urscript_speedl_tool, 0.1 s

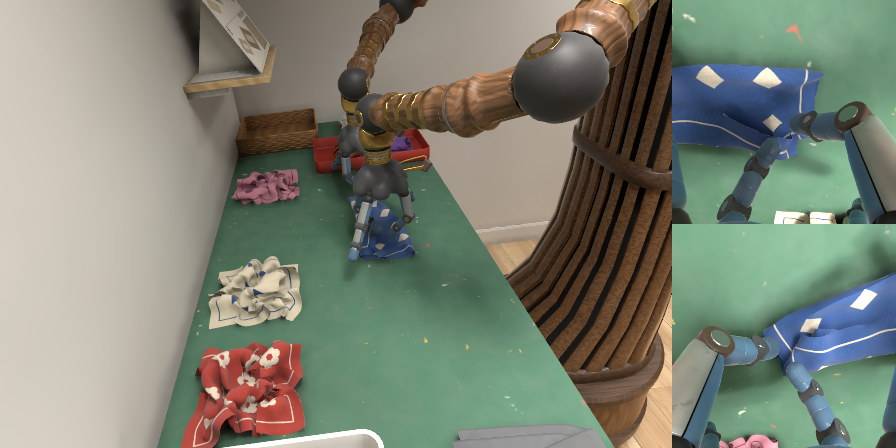R 25 582 1158, 3 100 2, -78 4 -63, 18, tips 0 -21 175, 142 0 161, 0 17 174, -139 0 163. L 56 582 898, 3 100 -2, 83 -4 -56, 20, tips 0 21 176, 143 0 160, 0 -18 174, -140 0 163. Base. Camera 644, -5 52 85, 99 10 0

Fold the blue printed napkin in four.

speedl(in_tool([0.027, -0.053, 0.012, 0.13, -0.03, 0.29]), a=5) # right
rq_move(212) # right
set_thumb([0.000, 0.000, 0.000]) # right
set_index([0.000, 0.000, 0.000]) # right
set_middle([0.000, 0.000, 0.000]) # right
set_ring([0.000, 0.000, 0.000]) # right
speedl(in_tool([0.053, 0.086, 0.020, -0.10, 0.02, -0.20]), a=5) # left
rq_move(221) # left
set_thumb([0.000, 0.083, 0.047]) # left
set_index([0.039, 0.000, -0.030]) # left
set_middle([0.000, -0.118, 0.063]) # left
set_ring([0.000, 0.000, 0.000]) # left
set_base([0.000, 0.000, 0.00])
